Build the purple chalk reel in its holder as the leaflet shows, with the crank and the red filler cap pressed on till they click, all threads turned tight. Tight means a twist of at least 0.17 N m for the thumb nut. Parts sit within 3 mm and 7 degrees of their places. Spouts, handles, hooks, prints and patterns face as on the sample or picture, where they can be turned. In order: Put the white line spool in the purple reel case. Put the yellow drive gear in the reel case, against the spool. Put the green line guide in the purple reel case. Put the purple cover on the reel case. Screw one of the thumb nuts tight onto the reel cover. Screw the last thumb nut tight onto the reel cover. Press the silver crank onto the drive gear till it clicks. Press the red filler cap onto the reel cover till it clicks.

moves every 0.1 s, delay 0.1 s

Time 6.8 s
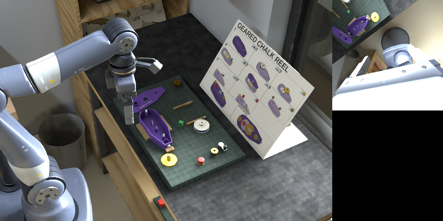C544 R472730485500600499519500402110e398681449

hold
B502505500
B508516500
B515529501
B518535501
B515531500
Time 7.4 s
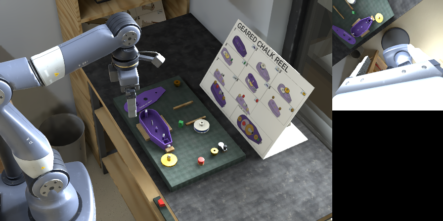C544 R475730497500600500520500402110e401681460

R500500499 B508518500
hold
hold
hold
hold
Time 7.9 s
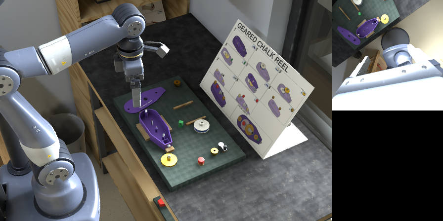C544 R476730501500600500520500402110e402681465

hold
hold
R501500500500500500460
R505503503500500500460
R510508507500499500460
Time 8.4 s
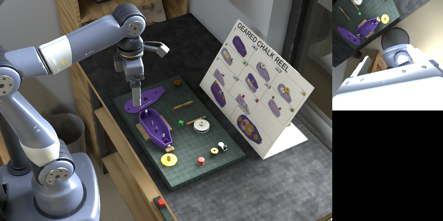C544 R477731502500600499520499402098e403681465

R519516513500498500460
R527522520500497500460
R533527525500497500460
R536531526501498500460
R537533526501498500500
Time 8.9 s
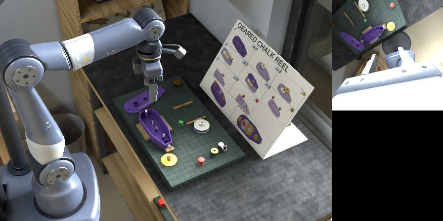C544 R490741512499600499524499403057e415680471

R537534527501497499500
R535534526500497499500
R534536525500497499500
R533537524501497499500
R532538523501497500500
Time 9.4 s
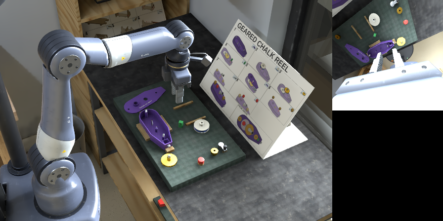C544 R511762527500600499529500404031e441684486

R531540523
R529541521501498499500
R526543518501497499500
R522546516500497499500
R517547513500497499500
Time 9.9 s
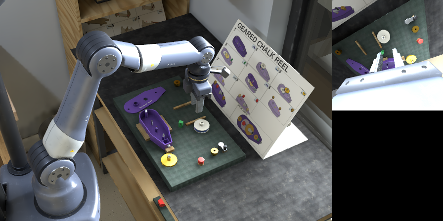C544 R527786538499600500534500406031e460695498

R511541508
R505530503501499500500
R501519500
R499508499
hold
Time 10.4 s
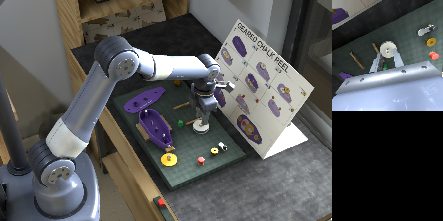C544 R530801541499600500536500407031e467701503

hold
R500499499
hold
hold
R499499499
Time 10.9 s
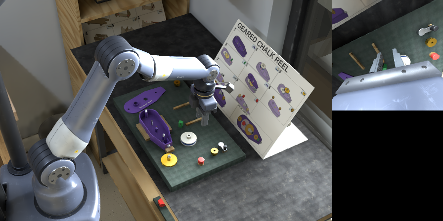C544 R530801541500600500536500407031e467701503

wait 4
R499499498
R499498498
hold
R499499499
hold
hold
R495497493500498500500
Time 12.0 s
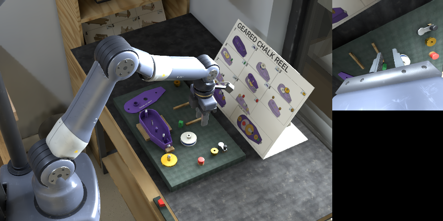C544 R530800541500600500536500407031e467701502

R489494486500496500500
R481495475500494499500
R475498467500493499500
R478505470500494500500
R484512479500496501500
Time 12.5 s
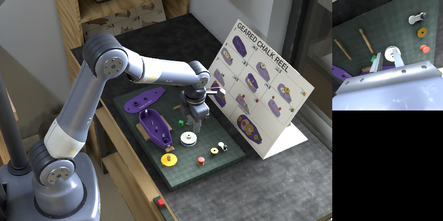C544 R520800528500600500545500411031e459693495

R492515490
R497512496500499500477
R499507499
hold
hold
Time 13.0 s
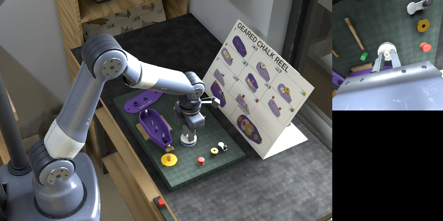C544 R518805526500600500547500412014e460694495

hold
hold
hold
R500499499500500500504
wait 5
R499494499
R498488500
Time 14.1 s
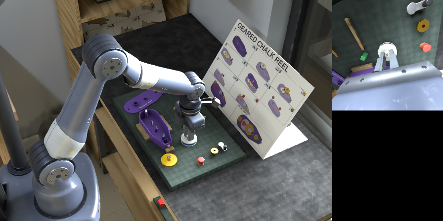C544 R518804526500600500547500412013e460694495

R494483502
R488480506500499500500
R476479512500498500500
R464481518500496500500
R456486522500495500500
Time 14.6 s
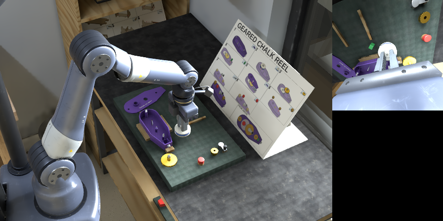C544 R509795531500600500550500413013e450689494

R453493524500495500500
R457500522500495501500
R464505518501495501500
R475507512
R484506507500498500500
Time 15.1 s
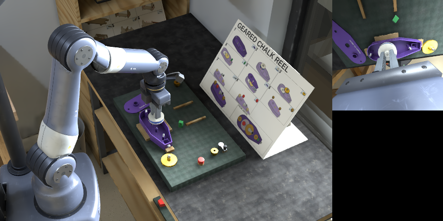C544 R488795542500600500557500418013e440686495

R493504503
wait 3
R500499499
hold
hold
R500501499
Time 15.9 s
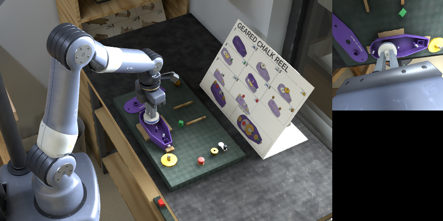C544 R487796543500600500558500418013e440686496

R501503499
R502504499
R501505499
R500505499
R500505499
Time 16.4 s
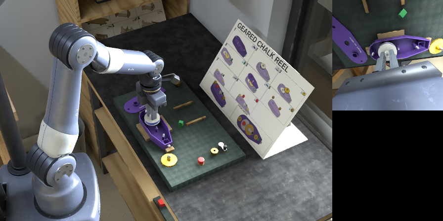C544 R487799543500600500558500418013e442687497

R500505499
R499505499
R499505499
R500505499
R500504499
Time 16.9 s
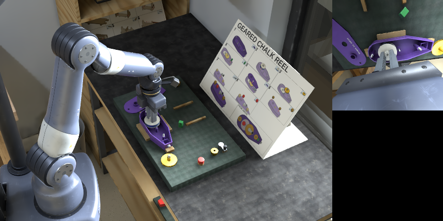C544 R487802543500600500558500418013e443688499

R500504499
R500505499
R500505499
R500504499
hold
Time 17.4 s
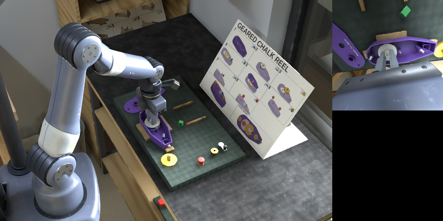C544 R487804543500600500558500418013e444688500

R500499499
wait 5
R499500499500500500510
R499500499501500500508
hold
R500499499500500500500
hold
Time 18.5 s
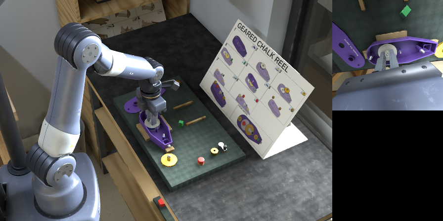C544 R487804543500600500558500418013e444688499

hold
hold
hold
R500494499
R500489497500499500500
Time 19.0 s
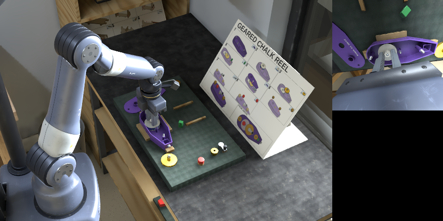C544 R487803543500600500558500418021e444688499

R504485487500497500500
R510484475500495500500
R515487461500490500500
R518491451500485500507
R520494445500483500500
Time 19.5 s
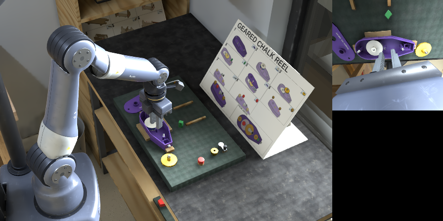C544 R493797528500600500569500428022e441685489

R521498444500482500500
R519502450500483499500
R515505458499485499500
R509508473499491500500
R505509487499496500500
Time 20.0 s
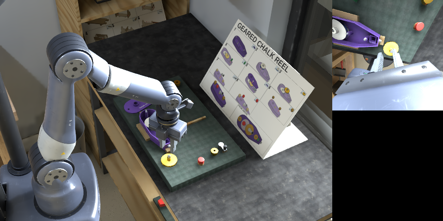C544 R501798505499600501586501449028e443684482

R502506495
hold
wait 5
R500500500
hold
R500500500
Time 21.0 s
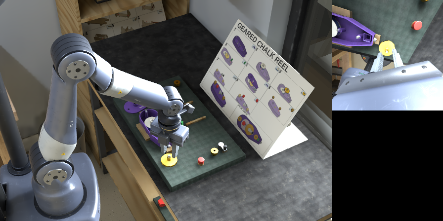C544 R502800504500600500587500450028e444684482

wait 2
R499504500
R498508500
R498512500
R499514500
R500512500
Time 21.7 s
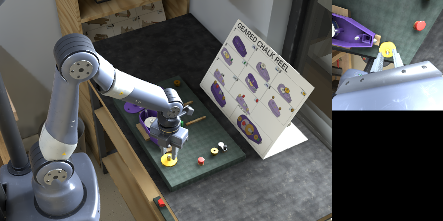C544 R501804504500600500587500450028e447686484

R500508500500500500479
R499504499
hold
hold
hold
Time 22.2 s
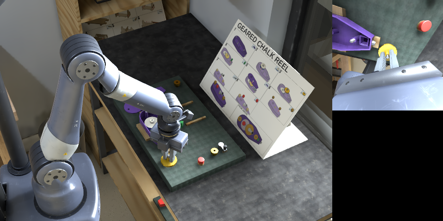C544 R501807504500600500587500450013e449686484

hold
R500494500
R500488501
R498481504
R496475510
R492472524
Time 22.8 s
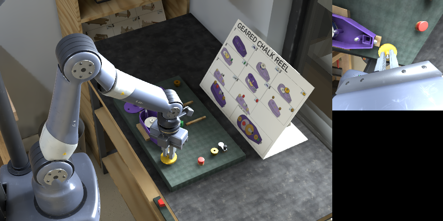C544 R501801505500600500587500450013e443684483

R488475536501500500500
R485485544
R483494547
R485505544
R488512536
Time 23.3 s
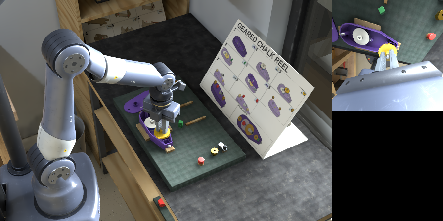C544 R494793527500600500587500450013e440684489

R492513524
R495511512
R498506504
R499502500
hold
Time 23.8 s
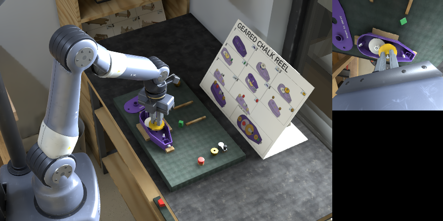C544 R491798536500600501587500450013e442686494

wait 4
R500500499
R500503499
R500505498
R500505498
R500504499
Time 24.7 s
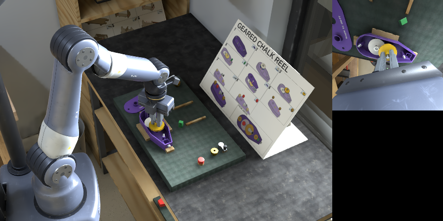C544 R491800536500600501587500450013e443686494

R500504499
R500504499
R500504499
hold
hold
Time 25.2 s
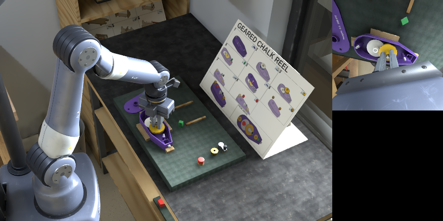C544 R492802536500600501587500450013e444687495

hold
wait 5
R500499499500500500510
R500499499500500500508
hold
hold
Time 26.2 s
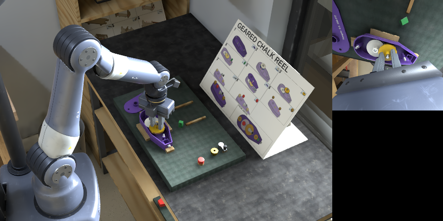C544 R492802536500600501587500450021e444687495

R499500500
hold
hold
hold
R500493499
R501486499
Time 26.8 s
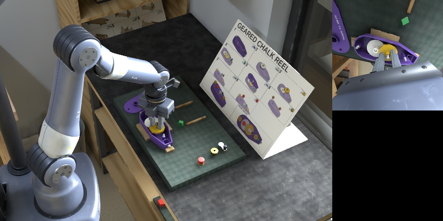C544 R491801536500600500587500450021e444687495

R504483500
R508484502500499500500
R522488507500495500500
R535494511500491500508
R541504512499490500500
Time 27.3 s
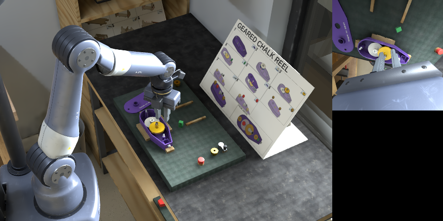C544 R498795538500600501589500455021e444687494

R538511512499490500500
R525515507500492500500
R511514503
R502507500
R500502499500500499500
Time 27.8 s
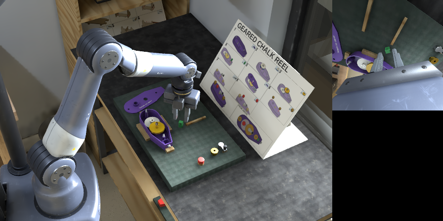C544 R512801542499600500594501467029e457694501

hold
hold
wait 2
R499503499
R499507499500501500500
R499509500
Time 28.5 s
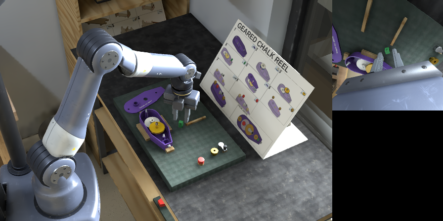C544 R512802542500600500594500466029e457695502

R500507499500501500479
R500504499
hold
hold
hold
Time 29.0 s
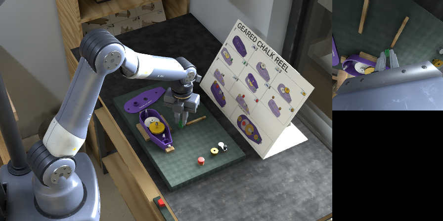C544 R512804542500600499594500465013e458695503

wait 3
R499493499
R498485498500499500500
R495474492500493500500
R492467484500486500500
R485470472500475500500
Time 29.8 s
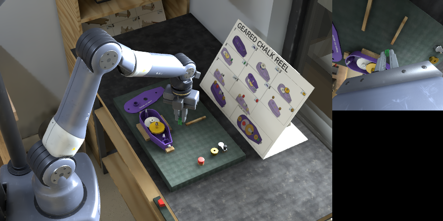C544 R511797540500600499596500472013e453691498

R480480463500465500500
R478495459500461500500
R479509463500462500500
R486514475499471500500
R492514485499480500500
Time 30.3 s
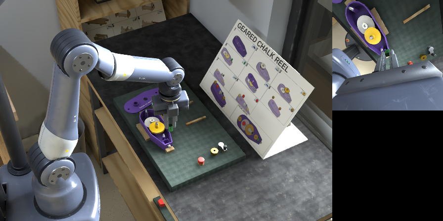C544 R501793522500600500594500534013e442685487

R497508494500490500500
hold
hold
R500499500500500500500
hold
hold
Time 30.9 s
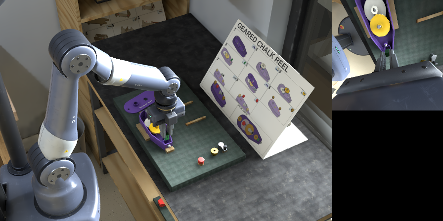C544 R499796520500600500589500546013e443685487

R500500499
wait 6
R499501499
R499503499
R499505500
R499505500
R500505499
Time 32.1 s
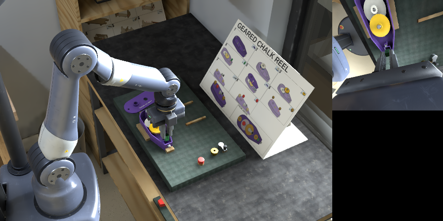C544 R499797520500600500589500546013e444685488

R500505499
R500505499
R499504499
R499504499
R500504499
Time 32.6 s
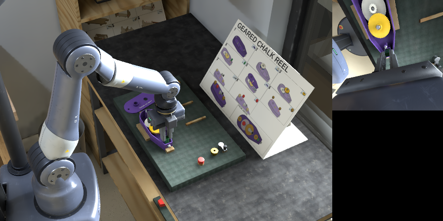C544 R499800520500600500589500546013e445686489

R500504499
R500503499
hold
hold
hold
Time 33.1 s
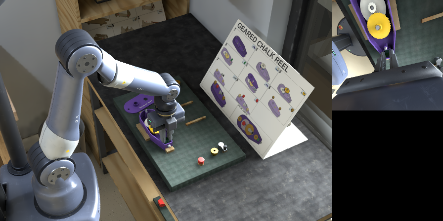C544 R499802520500600500589500546013e446686489

R500499499500500500510
R500499499500500500508
hold
hold
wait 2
R498494501
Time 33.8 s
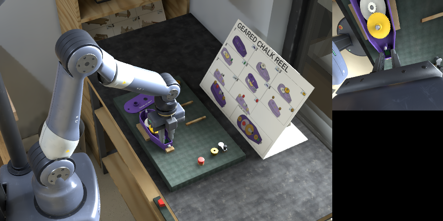C544 R499802520500600500589500546021e446686489

R497489504
R491485514500498500500
R484483526500496500514
R477486538500495500500
R473490546500494500500
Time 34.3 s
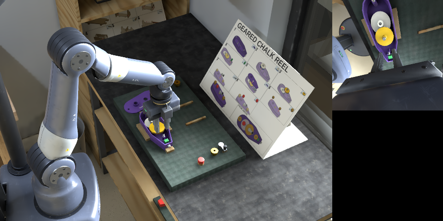C544 R493794531500600500586500550035e440685490

R470495549500493500500
R470499550501492500500
R470504550501492501500
R471508548501492501500
R474515543500493500500
